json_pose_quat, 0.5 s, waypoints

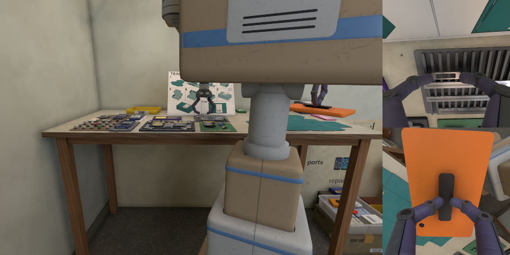R 333 -166 939, 0 0 -100, -87 50 0, 10, tips 0 -13 144, 0 14 145. L 509 362 820, 0 0 -100, 40 -92 0, 40, tips 0 28 131, 0 -29 132. Base. Camera -551 -9 1029, 89 38 -25, 39 -92 1
{"right": {"position": [0.333, -0.166, 0.939], "rotation": [0.001, -0.500, 0.866, -0.001], "gripper": 0.010, "thumb": [0.000, -0.013, 0.144], "index": [0.000, 0.014, 0.145]}, "left": {"position": [0.509, 0.362, 0.820], "rotation": [0.001, -0.979, -0.202, 0.002], "gripper": 0.040, "thumb": [0.000, 0.028, 0.131], "index": [0.000, -0.029, 0.132]}, "base": [0.000, 0.000, 0.000]}

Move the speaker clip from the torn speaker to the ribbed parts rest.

{"right": {"rotation": [-0.001, -0.499, 0.866, -0.001], "gripper": 0.000, "thumb": [0.000, 0.023, 0.119], "index": [0.000, -0.035, 0.103]}, "left": {"position": [0.509, 0.362, 0.812], "rotation": [0.002, -0.980, -0.201, -0.001], "gripper": 0.026, "thumb": [0.000, 0.017, 0.126], "index": [0.000, -0.011, 0.124]}}
